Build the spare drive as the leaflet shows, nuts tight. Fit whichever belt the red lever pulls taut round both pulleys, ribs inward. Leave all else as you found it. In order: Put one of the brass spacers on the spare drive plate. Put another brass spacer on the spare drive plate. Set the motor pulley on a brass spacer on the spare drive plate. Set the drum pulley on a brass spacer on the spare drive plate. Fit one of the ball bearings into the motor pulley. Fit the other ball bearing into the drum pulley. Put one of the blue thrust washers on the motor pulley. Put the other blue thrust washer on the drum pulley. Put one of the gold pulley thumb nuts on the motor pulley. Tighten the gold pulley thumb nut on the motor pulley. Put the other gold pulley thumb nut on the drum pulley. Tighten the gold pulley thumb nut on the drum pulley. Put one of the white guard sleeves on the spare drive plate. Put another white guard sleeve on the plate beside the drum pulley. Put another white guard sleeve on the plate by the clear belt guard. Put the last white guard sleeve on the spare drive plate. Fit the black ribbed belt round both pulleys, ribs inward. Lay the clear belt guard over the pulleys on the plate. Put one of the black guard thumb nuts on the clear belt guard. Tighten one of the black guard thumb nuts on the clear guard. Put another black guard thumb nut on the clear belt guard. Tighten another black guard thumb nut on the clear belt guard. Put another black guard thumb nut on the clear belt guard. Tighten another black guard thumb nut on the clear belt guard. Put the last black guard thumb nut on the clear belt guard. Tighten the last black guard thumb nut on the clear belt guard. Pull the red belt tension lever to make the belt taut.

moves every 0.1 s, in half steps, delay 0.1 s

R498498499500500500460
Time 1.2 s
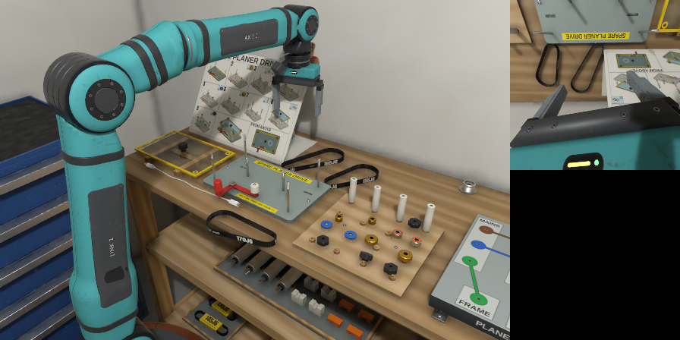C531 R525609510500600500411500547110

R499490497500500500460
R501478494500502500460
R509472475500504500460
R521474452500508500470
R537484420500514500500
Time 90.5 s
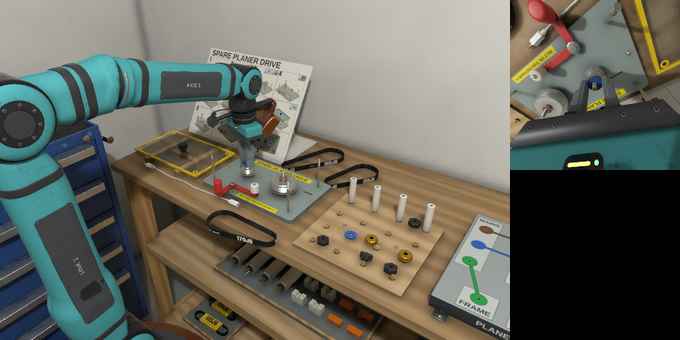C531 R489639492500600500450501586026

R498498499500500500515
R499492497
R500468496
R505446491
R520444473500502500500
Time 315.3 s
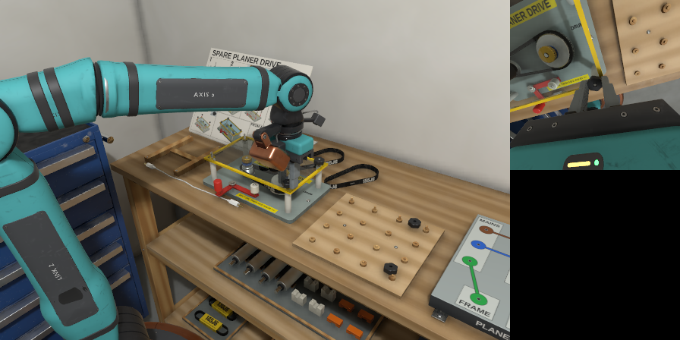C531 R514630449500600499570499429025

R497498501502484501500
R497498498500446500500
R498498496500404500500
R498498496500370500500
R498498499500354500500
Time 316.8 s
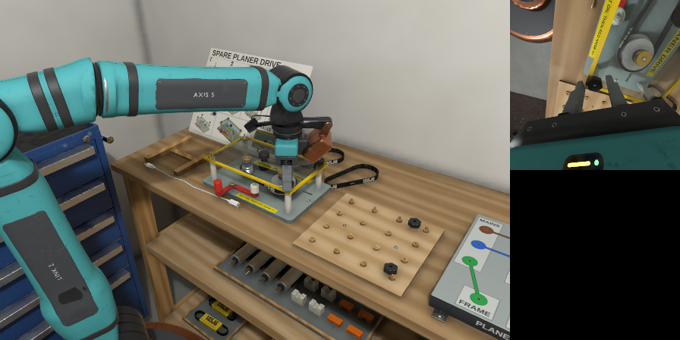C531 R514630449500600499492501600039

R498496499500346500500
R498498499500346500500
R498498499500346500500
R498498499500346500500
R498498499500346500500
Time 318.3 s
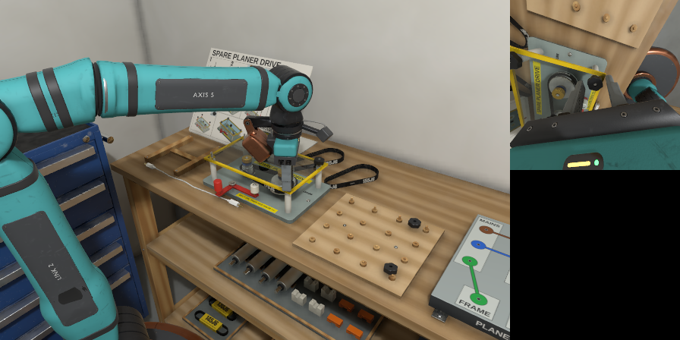C531 R514630449500600500500500400039

hold
hold
hold
hold
R498498499500504500461
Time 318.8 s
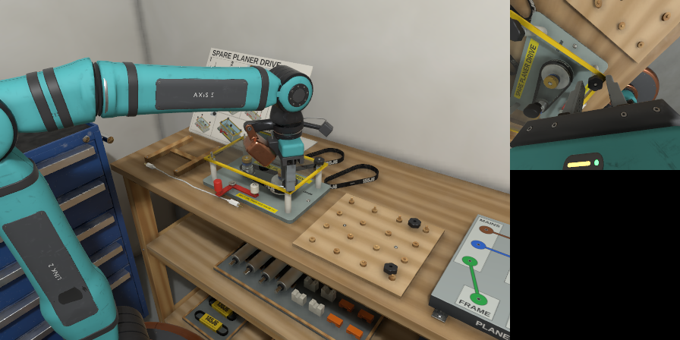C531 R514630449500600500515500401039

R498498499500516500500
R498498499500554500500
R498498499500596500500
R498498499500630500500
R498498499500646500500
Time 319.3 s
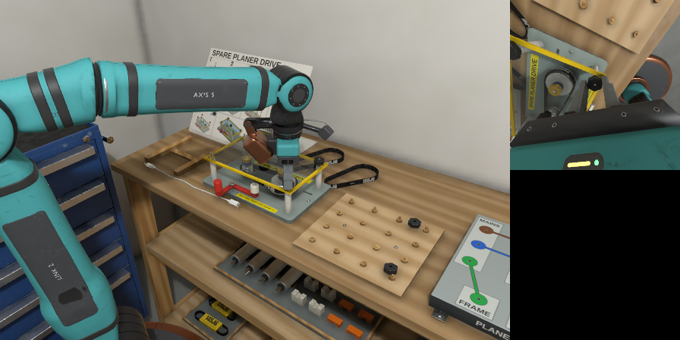C531 R514630449500600500476500403026

R498498499500650500500
R498498499500652500500
R498498499501652498500
R498498499501654498500
R498498499501654498500
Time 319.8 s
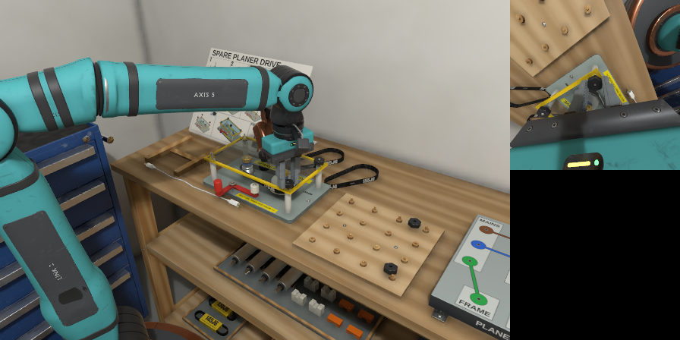C531 R514630449500600500409500460026

R497498498501654498500
R497498498501654498500
R497498498501654498500
R497498498500654500500
R496498500500654500500
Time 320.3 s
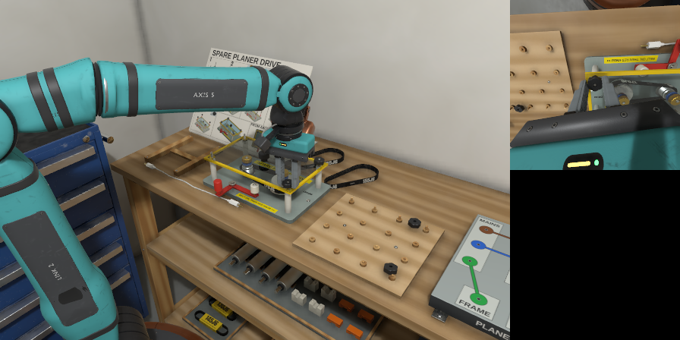C531 R514630449500600500418500558026

R497498501500652500500
R497498501500652500500
R497498501500652500500
R498498499500654500500
R498498499501654498500
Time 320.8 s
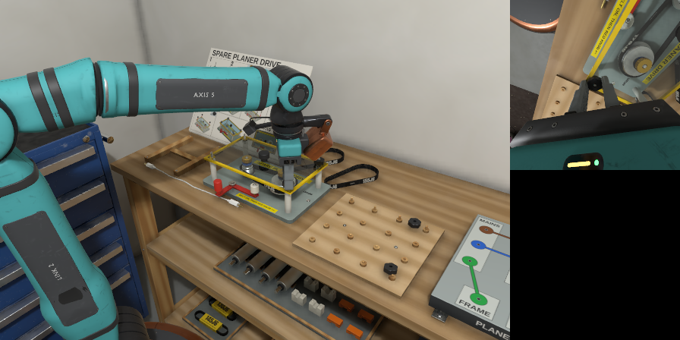C531 R514630449500600499517501598025

R498498499501654498500
R498498499501654498500
R498498499501654498500
R498498499501654498500
R498498499501654498500
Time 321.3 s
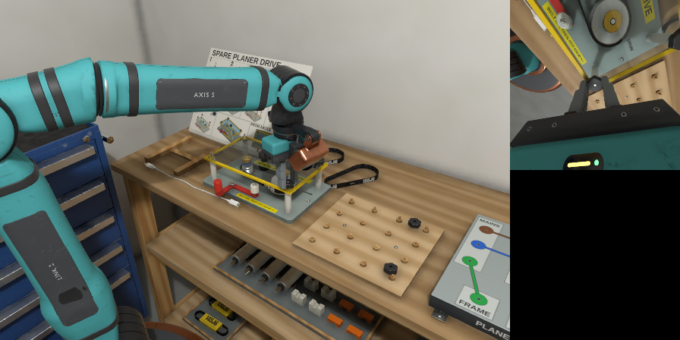C531 R514630449500600499589500545025

R497498498501652498500
R497498498501652498500
R497498498501652498500
R497498498501622498500
R497498498500576500500
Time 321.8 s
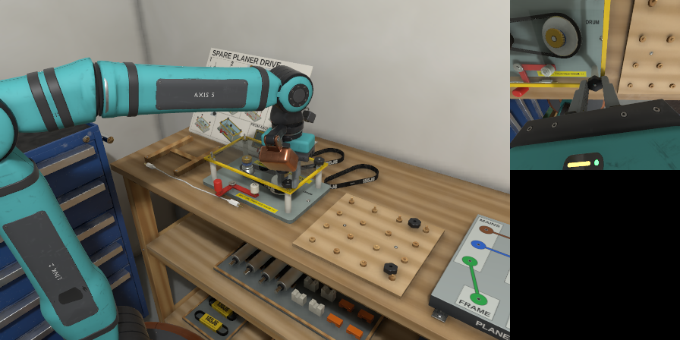C531 R514630449500600500585500447025

hold
hold
hold
hold
R496498500500496500514
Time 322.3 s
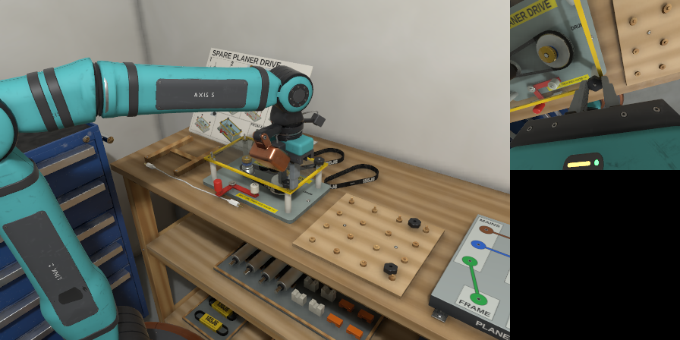C531 R514630449500600500570500429025

R496498500500486500500
R496498500500446500500
R498498499500404500500
R500498500500370500500
R498498499500354500500
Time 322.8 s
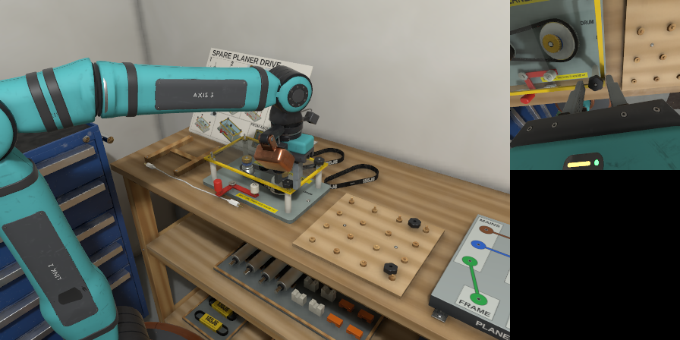C531 R514630449500600500592500461039

R498498499500350500500
R498498499500348500500
R498498499500346500500
R498498499500346500500
R498498499500346500500
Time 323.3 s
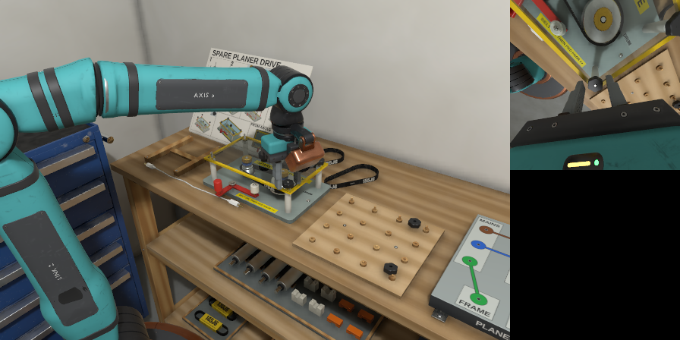C531 R514630449500600500581500558039

R498498499501346498500
R498498499501346498500
R498498499501348498500
R499498497500348500500
R499498497500348500500
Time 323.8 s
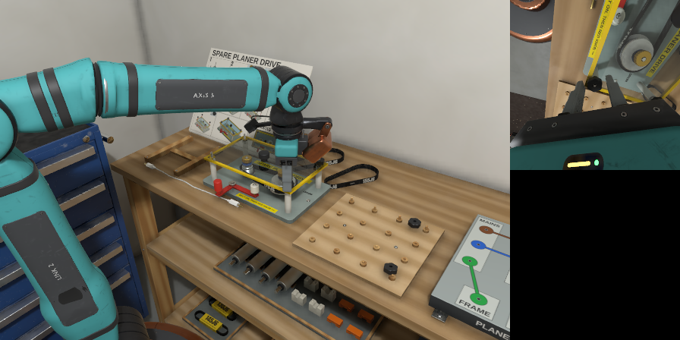C531 R514630449500600500492500600039

R499498497500346500500
R498496499500346500500
R497496498500346500500
R498498499500346500500
R498498499500348500500
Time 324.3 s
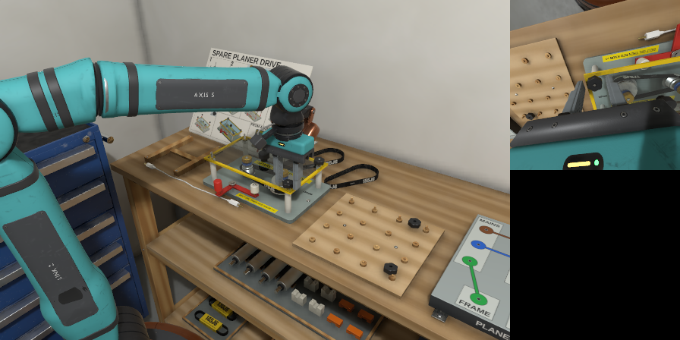C531 R514630449500600500416500553039

R498498499500348500500
R498498499500348500500
R498498499500346500500
R498498499500346500500
R498498499500346500500
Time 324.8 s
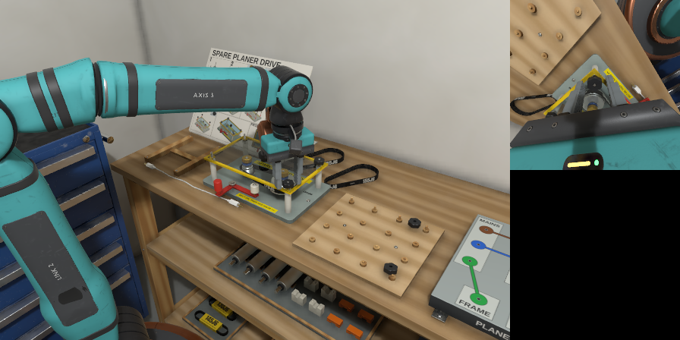C531 R514630449500600500416500446039

R498498499500346500500
R498498499500348500500
R498498499500348500500
R498498499498380499500
R498498499498424499500
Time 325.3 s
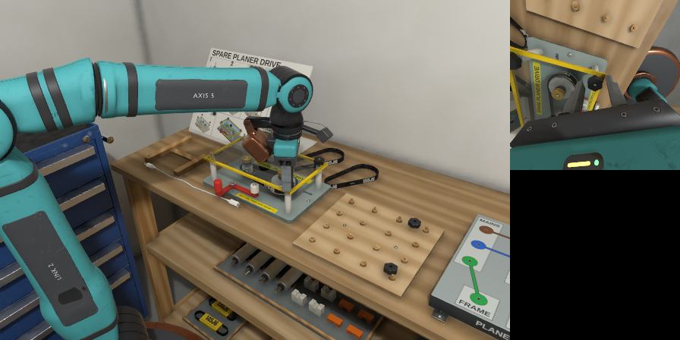C531 R514630449500600500492500400039

hold
hold
hold
hold
R498496499500504500461
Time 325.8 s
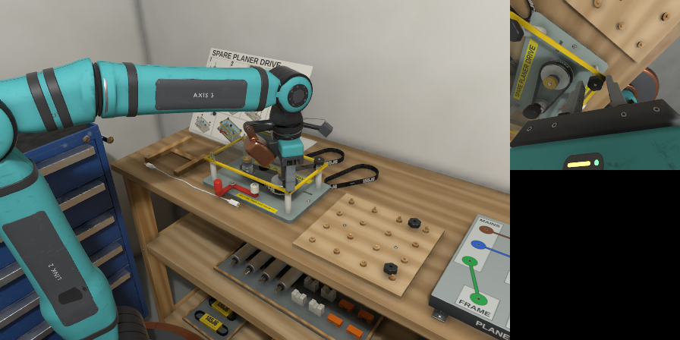C531 R514630449500600500515500401039

R498496499500514500500
R498498499500552500500
R498498499502596501500
R498498499502630501500
R498498499502646501500
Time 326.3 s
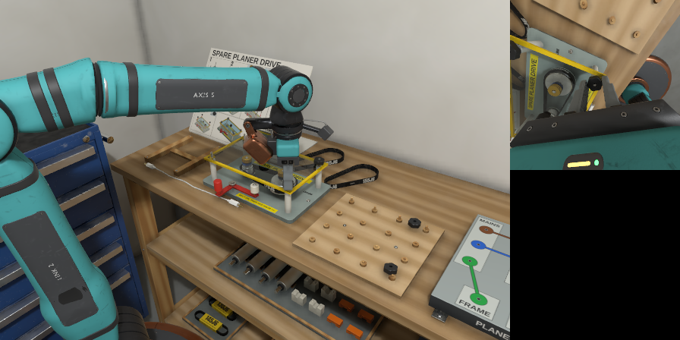C531 R514630449500600500476500403026

R498498499501652498500
R498498499501652498500
R498498499501654498500
R498498499500654500500
R498498499500654500500
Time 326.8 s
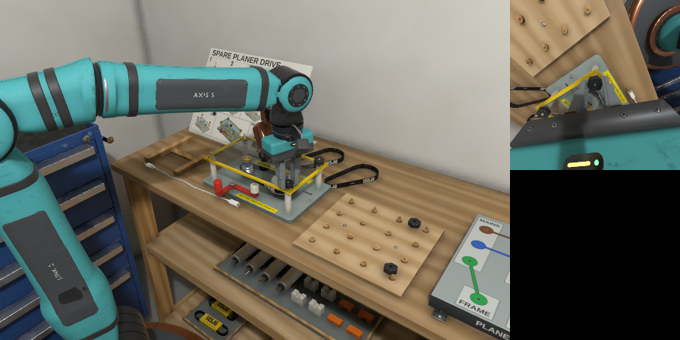C531 R514630449500600500405500470026

R497498498500652500500
R497498498501652498500
R497498498501654498500
R497498498501654498500
R497498498501654498500
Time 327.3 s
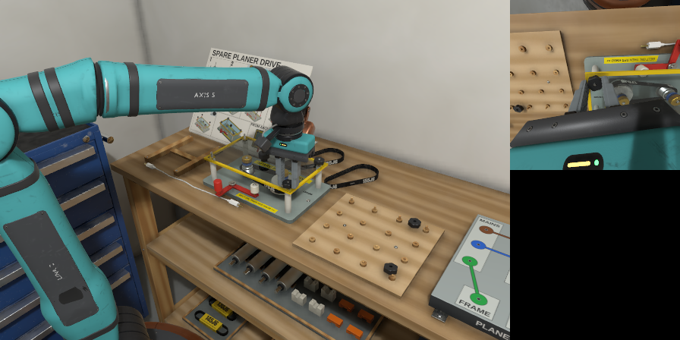C531 R514630449500600500418500558025

R497498498500654500500
R497498498500654500500
R496498500500652500500
R496498500500652500500
R496498500500652500500
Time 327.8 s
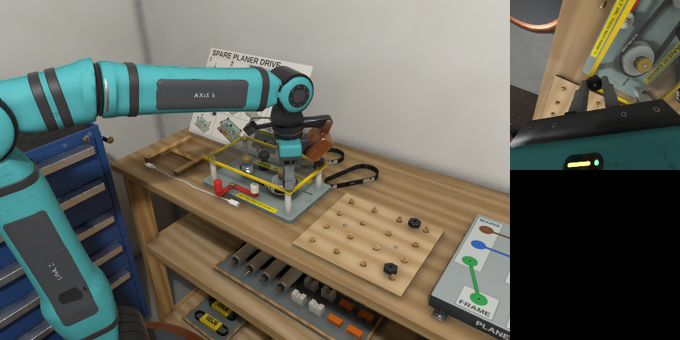C531 R514630449500600500507500600025

R496498500500654500500
R496498500500654500500
R496498500500654500500
R496498500500654500500
R496498500500654500500
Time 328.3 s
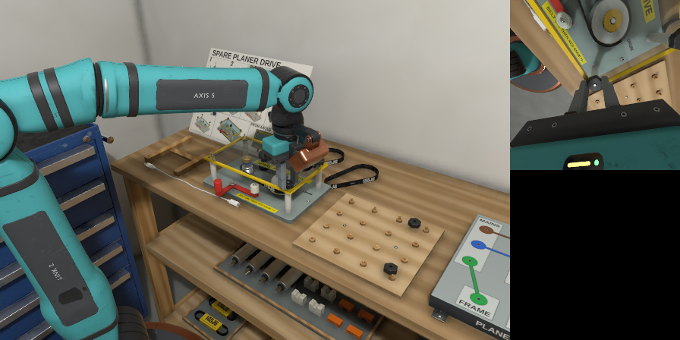C531 R514630449500600500589500545025

R497498501500654500500
R497498501500652500500
R497498501500652500500
R497498501500620500500
R497498501500576500500
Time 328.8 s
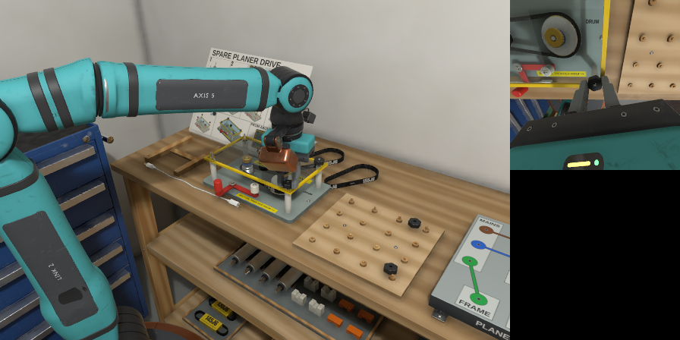C531 R514630449500600500585500447025

hold
hold
hold
hold
R497498501500496500514
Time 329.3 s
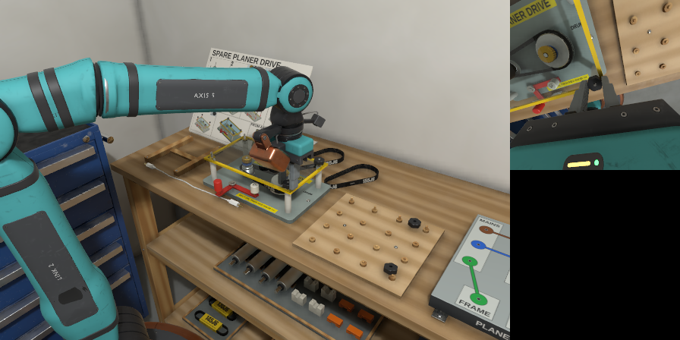C531 R514630449500600500570500429025

R497498501500484500500
R498498499500446500500
R498498499500404500500
R498498499500370500500
R498498499500354500500
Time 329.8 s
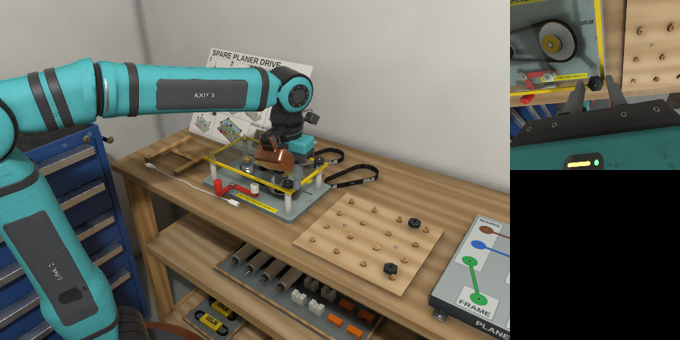C531 R514630449500600500592500461039

R498498499500348500500
R498498499500346500500
R498498499500346500500
R498498499500346500500
R498498499500346500500
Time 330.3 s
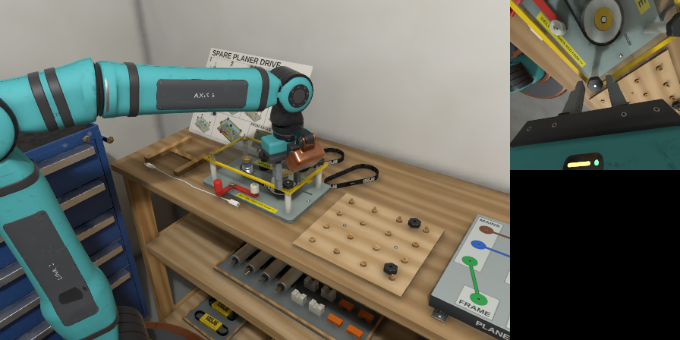C531 R514630449500600500587500550039

R498498499500346500500
R497496498500346500500
R497496498500346500500
R497496498500346500500
R498498499500346500500
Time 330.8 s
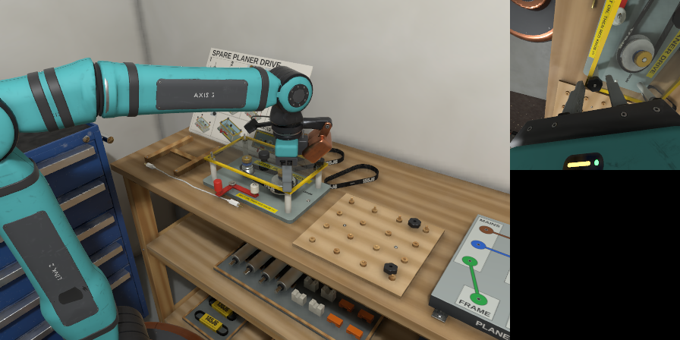C531 R514630449500600499501501600039

R499498497500346500500
R499498497502346501500
R499498497502346501500
R498498499500346500500
R498498499500346500500
